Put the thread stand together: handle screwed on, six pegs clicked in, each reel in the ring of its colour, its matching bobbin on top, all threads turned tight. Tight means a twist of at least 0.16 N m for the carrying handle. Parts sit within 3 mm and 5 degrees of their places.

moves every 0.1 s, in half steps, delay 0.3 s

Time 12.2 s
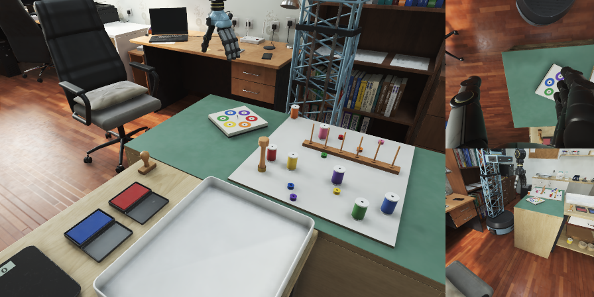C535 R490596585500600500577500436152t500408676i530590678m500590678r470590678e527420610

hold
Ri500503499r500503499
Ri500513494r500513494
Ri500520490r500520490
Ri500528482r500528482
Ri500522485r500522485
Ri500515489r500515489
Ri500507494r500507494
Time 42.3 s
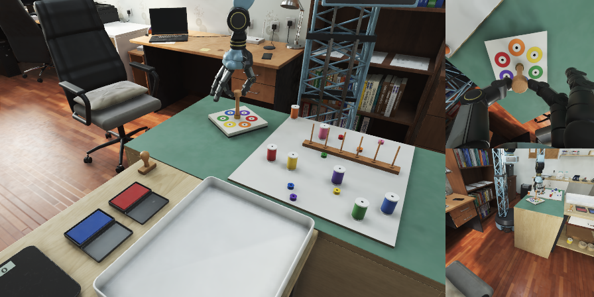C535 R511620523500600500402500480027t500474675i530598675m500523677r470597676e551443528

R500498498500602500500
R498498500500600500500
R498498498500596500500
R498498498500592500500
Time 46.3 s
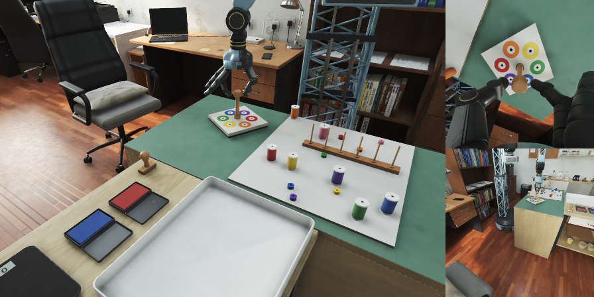C535 R511620523500600500400500490044t500465676i530622659m500533678r470625657e555444523

R502500500500388498500
R500500500498388500500
R500498500498388500500
R500498500500388500500
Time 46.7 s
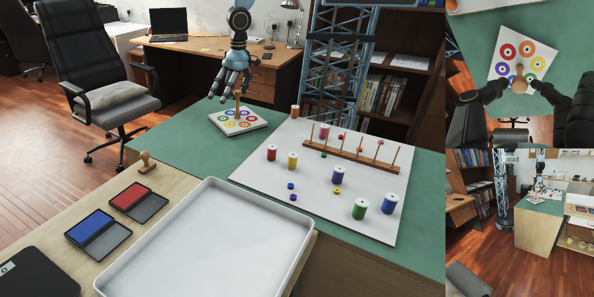C535 R511620523500600500450500413045t500465676i530622659m500533678r470625656e546442535

R500500500500388500500
R502502500500388500500
R500500502500388500500e480502533
R500500500500388498500
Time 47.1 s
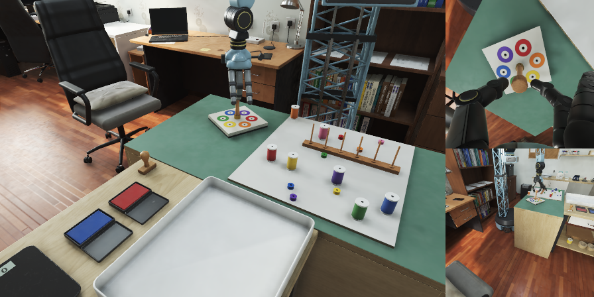C535 R511620523500600500531500405045t500465676i530622659m500533678r470625656e541441543

R500500500498388498500
R500500502498388500500e479504539
R500498502498388500500
R502500498500388500500
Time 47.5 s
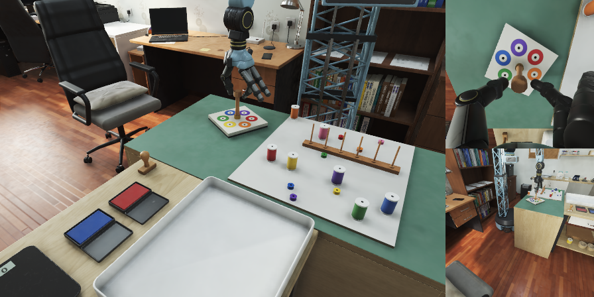C535 R511620523500600500587500451045t500465676i530622659m500533678r470625656e538441549

R500500500500388500500
R500500500498388500500
R500500500498404500500
R502500500498428500500
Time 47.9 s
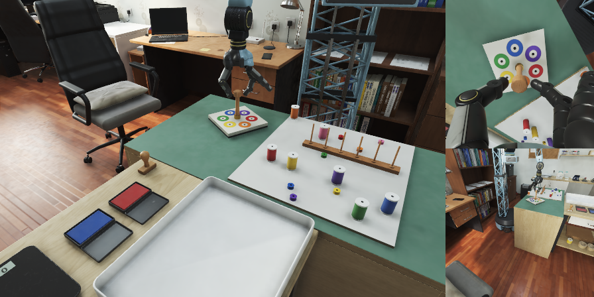C535 R511620523500600500595500532045t500465676i530622659m500533678r470625656e533443558

R502500498500458500500
R500500500
R500500500500498500500
hold
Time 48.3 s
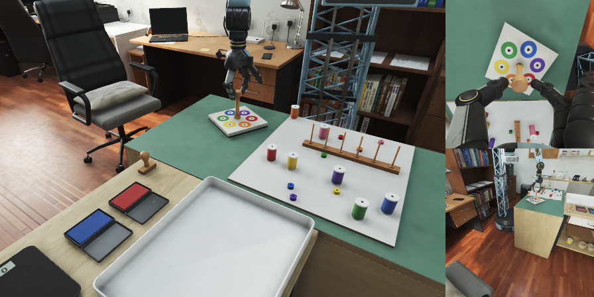C535 R511620523500600500556500583045t500465676i530622659m500533678r470625656e528445568

Ri500503497
R500500500500502500500t500504500m500496500
Rt500507500m500493500
Rt500510500m500490500
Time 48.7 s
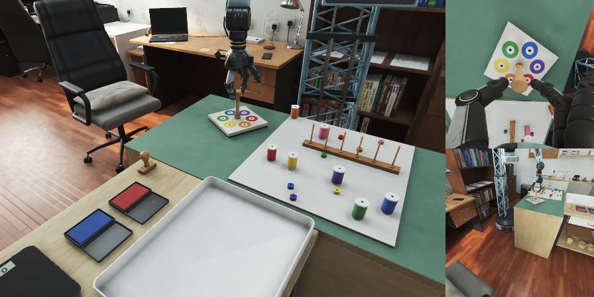C535 R511620523500600500554500584045t500465676i530622660m500533678r470625656e528446569

Rt500504499i500503497m500494499r500499501
R502500500500516500500t500512497i500500499m500483495r500494505
R502500500500540500500t500519493i500497503m500471488r500493506
R502498498500572500500t500523491i500494505m500467485r500493506
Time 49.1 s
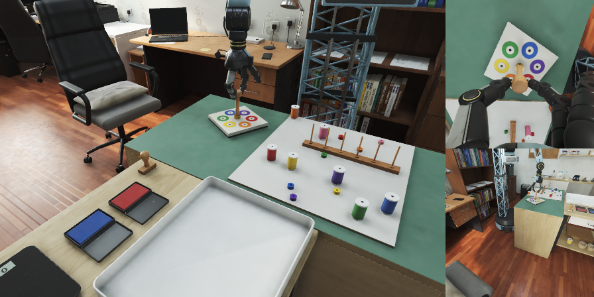C535 R511620523500600500554500584031t500472676i530621660m500526678r470625657e528446569

R500498500500598500500i500494505r500492506
R500498500500612500500t500524491i500493505m500467485r500492506
R500498500502616500500i500494504r500492506e530486442
R500498500502616500500i500496503r500492505
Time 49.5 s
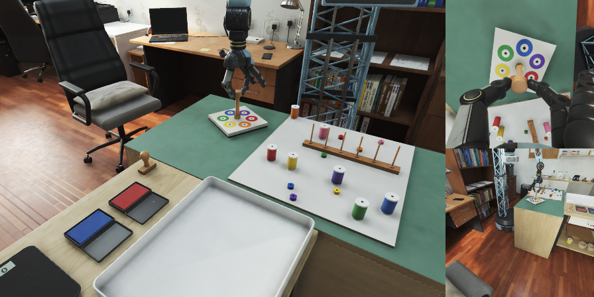C535 R511620523500600500587500549027t500473675i530615665m500523677r470617663e531444562

R502498500502614500500i500495503r500492505
R502498500500614500500i500495503r500492505
R500498500500614500500i500498501r500492505
R500498500502614500500i500497502r500493504
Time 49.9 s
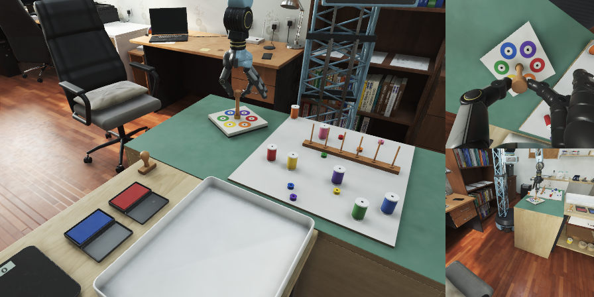C535 R511620523500600500594500466027t500473675i530609670m500523677r470607670e536442552

R500498500502614500500
R500498500502614500500
R500498500502614500500
R500498500500614500500i500501499r500499500e528500458
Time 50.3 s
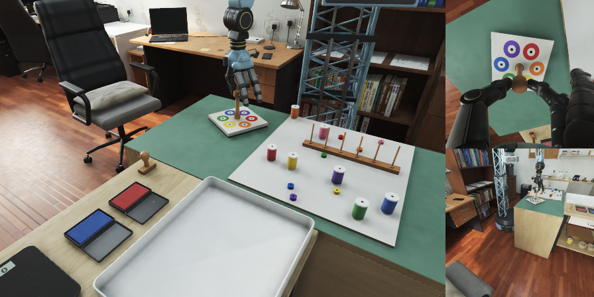C535 R511620523500600500546500411027t500474675i530605672m500524677r470600675e539441546

R500498500500614500500
R500498500502614500500
R500498500502614500500i500498501r500497501
R500498500502614500500
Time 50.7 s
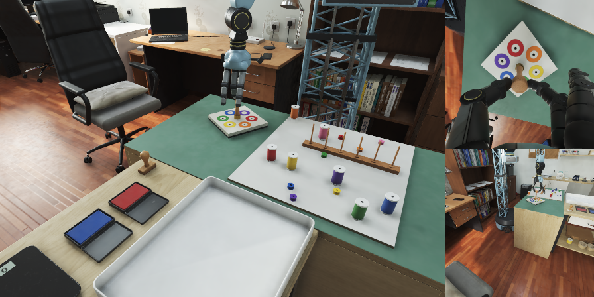C535 R511621523500600499463499407027t500474675i530603673m500524677r470598675e544442538

R500498500500614500500i500496502
R500498500500614500500
R500498500500612500500
R500498500502606500500i500497501
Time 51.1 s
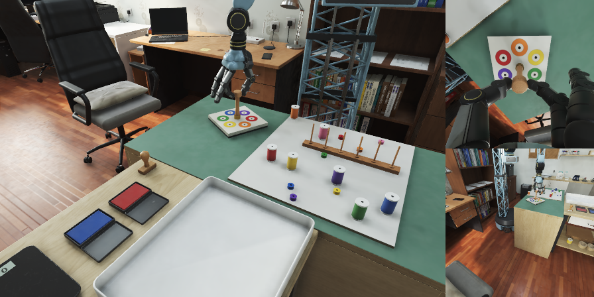C535 R511621523500600500403500477027t500473675i530602673m500523677r470595676e551443527

R500498500502602500500
R500498500500600500500
R500498500500598500500i500497501
R500498500500596500500
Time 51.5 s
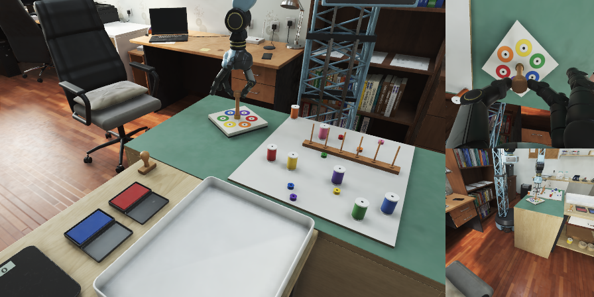C535 R511621523500600500416500554027t500473675i530598675m500523677r470595676e559447517

R500498500500592500500
R500498500500590500500e533522461
R500498500500588500500
R500498500502588500500
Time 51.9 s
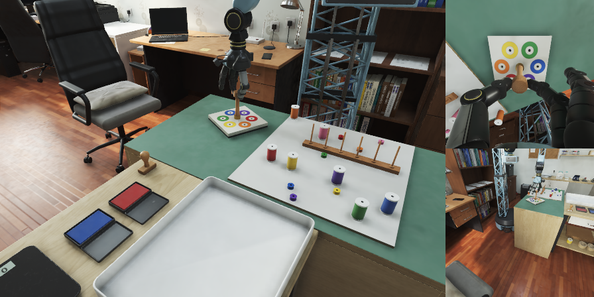C535 R511621523500600500472500596027t500474675i530595676m500524677r470595676e565451509

R500498500500588500500
R500498500500586500500
R500498500500586500500
R500498500500584500500e522518477
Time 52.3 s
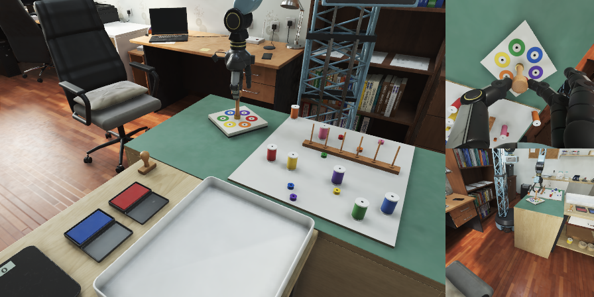C535 R511621523500600500537500593027t500474675i530595676m500524677r470595676e571455502

R500498500500574500500t500522492i500499500m500468486
R500498500500558500500
R500498500500534500500
hold
